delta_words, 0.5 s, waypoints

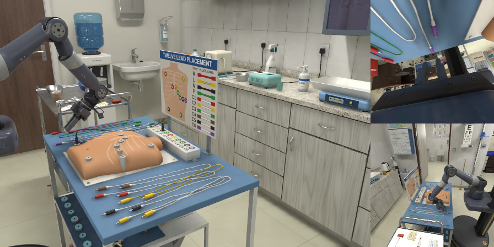R -549 488 1376, -61 70 -37, 53 1 -85, 21. Base. Camera 563, 0 32 95, 100 1 0

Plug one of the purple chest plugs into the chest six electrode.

R left 34 down 55 near 23 tipnear 4 tipleft 5 B500500500
